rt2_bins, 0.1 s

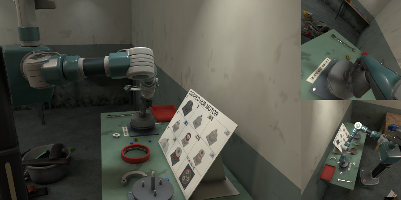R 542 -11 90, 1 0 -100, 33 94 0, 4, tips 17 33 106, 18 60 107, 6 45 63, -10 43 56, -22 42 50. Base. Camera -40 -1104 585, 47 82 -32, 87 -50 1

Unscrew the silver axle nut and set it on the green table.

0 128 128 128 129 129 155 255 128 128 128 128 128 128 128 128 128 128 128 128 128 128 128 128 128 128
